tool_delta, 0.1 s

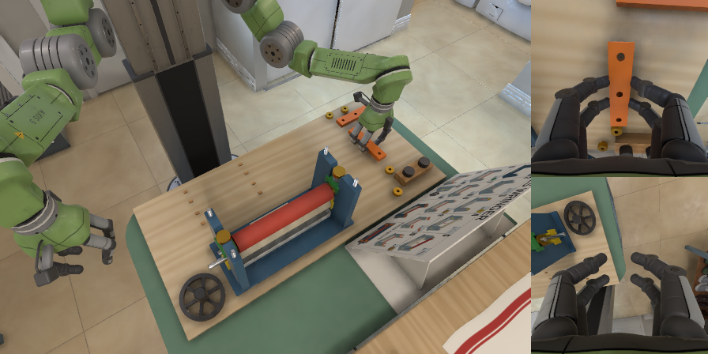R -322 537 196, 0 100 0, -94 0 -33, 33, tips 18 -25 147, 18 24 146, -18 24 147, -18 -24 146. L 288 759 622, 0 100 0, 84 0 54, 23, tips 19 20 145, 18 -19 144, -18 -19 145, -18 20 145. Base. Camera 800, -2 83 55, 100 3 0

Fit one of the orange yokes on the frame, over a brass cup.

R500500500500500500499t500500500i500500500m500500500r500500500 L499494456500500500485t500466481i500546468m500547467r500453468 B500500500
